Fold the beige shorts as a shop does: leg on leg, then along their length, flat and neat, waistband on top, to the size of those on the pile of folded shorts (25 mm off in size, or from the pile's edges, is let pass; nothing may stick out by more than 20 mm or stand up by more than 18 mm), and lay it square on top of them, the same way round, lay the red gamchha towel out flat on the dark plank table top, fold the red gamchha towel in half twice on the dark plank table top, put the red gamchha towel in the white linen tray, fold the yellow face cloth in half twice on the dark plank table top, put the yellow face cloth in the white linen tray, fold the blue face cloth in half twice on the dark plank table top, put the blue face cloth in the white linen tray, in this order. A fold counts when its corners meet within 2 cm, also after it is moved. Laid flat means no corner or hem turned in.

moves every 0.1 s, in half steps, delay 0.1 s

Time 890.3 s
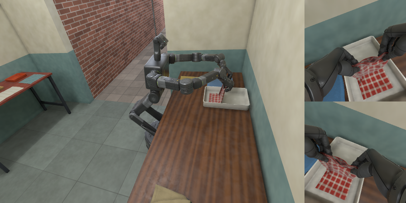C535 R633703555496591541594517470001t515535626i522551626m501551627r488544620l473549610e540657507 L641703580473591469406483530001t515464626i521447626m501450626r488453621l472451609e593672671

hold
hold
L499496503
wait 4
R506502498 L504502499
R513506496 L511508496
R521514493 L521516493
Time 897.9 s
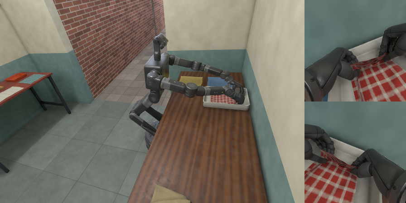C535 R661737547519592533595491470001t515535626i522551626m501551627r488544620l473549610e552680528 L670736572502592460406515530025t515473624i521433625m504433625r488433621l472431609e589688653

hold
hold
hold
hold
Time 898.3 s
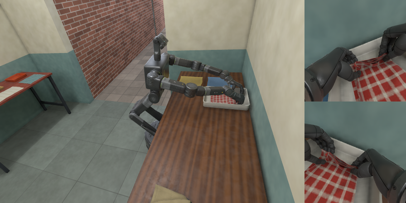C535 R661737547519592533595491470001t515535626i522551626m501551627r488544620l473549610e552680528 L670736573502592460406516530032t515477624i521429625m504430625r488429621l472427609e589688654

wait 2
Rt504534485i497483492m503490494r500502500l499502500
Rt502521493i498492496m503494496r499505501l499504500 Li500501500
R498498501499500496500t500504498i499504499m502504498r499511502l499509500 L498496501
R498500501498500494500t500506499i500500499m502500498r500506502l500504500 L498494501
R500500500498500494500t500501499i499504499m502504498r500508501l501506500 L498490501t500497500r500504500l500504500
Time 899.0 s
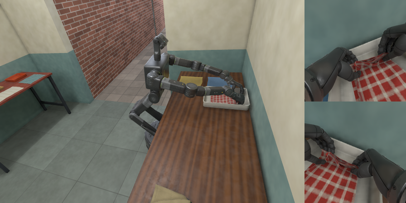C535 R662737547520592533595490470003t515537625i521555626m503555626r487552621l472555609e552680528 L670736573502592460406516530032t515477624i521430625m504430625r488429621l472427609e589688654

R502498499498500492500t500502499i499502499r500504500 L497490499t501493499i500502500m500502500r500505500l500505500
R502498499497500490500t500495498i499508499m502508498r500508500l501506500 L498488501t501488498i500505499m500503499
R504498499497500490500t500498499i500503500m500503500r500502500l500503500 L498486501t500502500i500500501m500501500r500497500l500498500
R506498498497502490500t500493500i501505501m499505501r500506500l499506500 L498484501m500499500
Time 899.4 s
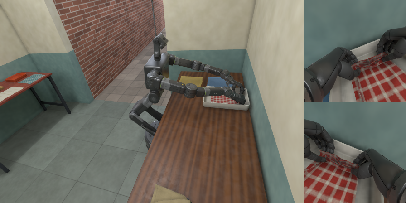C535 R663738546525592531594485470010t515535624i520560625m505560624r488559622l473560609e551681527 L670734572502592460406516530021t516469623i521433625m504432625r488434621l472431609e589687654

R504498499t500496501m499502501r500504500 Li500497501
R498498501499500496500 L498494501t500503501
hold
hold
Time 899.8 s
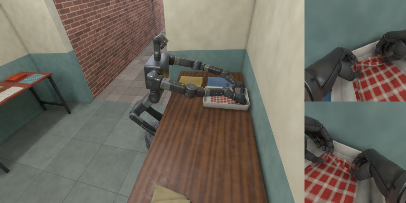C535 R664738546528591530593481470018t515531624i521563626m504563625r488564622l472565610e551682528 L670733572502592460406516530031t515476624i521430626m504430625r488430621l472428609e590686654

Rt500501500i500499500m500499500r500499500
Rl500499500
R494498502499500498500
R494500502498500494500
R492502502498500492500
R492502501498500492500
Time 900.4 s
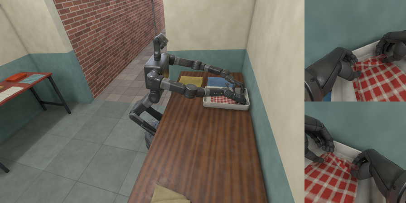C535 R664738546530591530593479470016t515531625i521562626m504562625r488563622l472565609e550682527 L670733572502592460406516530031t515476624i521430626m504430625r488430621l472428609e590686654

R492502501498500492500
R494502502498500492500
R494502502498500492500
R494500502497500490500
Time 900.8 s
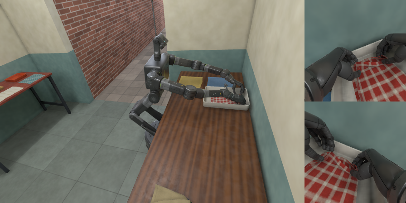C535 R663739546535589528592474470016t515532624i521562626m504562625r488563622l472564609e549683524 L670733572502592460406516530031t515476624i521430626m504430625r488430621l472428609e590686654

R496500501497500490500t500499500
R499500503495502491500
R501500502495502491500
R501500502493502492500
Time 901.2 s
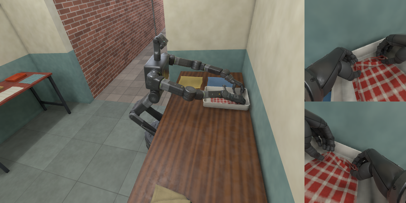C535 R663739546540588526590468471016t515532624i521562626m504562625r488563622l472564609e548685523 L670733572502592460406516530031t515476624i521430626m504430625r488430621l472428609e590686654

R502500499493500492500
R506500498495500491500
R508500498496502493500
R508500498t499499500
